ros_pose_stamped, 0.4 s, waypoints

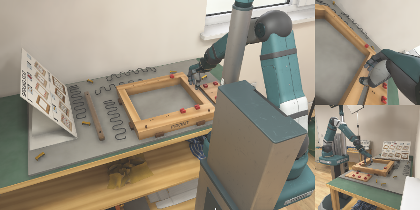R 41 566 98, 0 0 -100, 0 100 0, 32, tips 15 23 124, 21 70 125, 4 70 125. Base. Camera -522 -416 830, 28 74 -61, 93 -36 -1
pose: {position: {x: 0.0414, y: 0.5655, z: 0.0982}, orientation: {x: 0.000, y: -1.000, z: 0.001, w: 0.002}}
gripper: {position: 0.0318}
thumb: {thumb_x: 0.0147, thumb_y: 0.0233, thumb_z: 0.1241}
index: {index_x: 0.0212, index_y: 0.0702, index_z: 0.1253}
middle: {middle_x: 0.0038, middle_y: 0.0700, middle_z: 0.1255}
base: {forward: 0.0000, left: 0.0000, turn_left: 0.000}

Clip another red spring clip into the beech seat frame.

pose: {position: {x: 0.0408, y: 0.5655, z: 0.0982}, orientation: {x: 0.000, y: -1.000, z: 0.001, w: 0.002}}
thumb: {thumb_x: 0.0149, thumb_y: 0.0229, thumb_z: 0.1241}
index: {index_x: 0.0213, index_y: 0.0701, index_z: 0.1253}
middle: {middle_x: 0.0038, middle_y: 0.0703, middle_z: 0.1255}
base: {forward: 0.1041, left: 0.0000, turn_left: -0.001}
